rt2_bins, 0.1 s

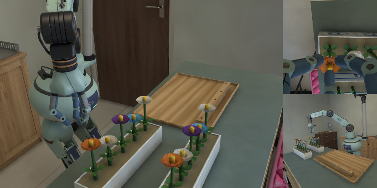R 407 -469 263, 1 0 -100, 51 86 0, 20, tips 0 -20 146, 15 9 146, -15 9 146. Base. Camera 918 -985 699, -44 77 -46, 87 48 -3

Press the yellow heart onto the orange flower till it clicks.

0 111 129 130 128 128 128 200 128 128 128 127 127 128 128 128 128 128 128 128
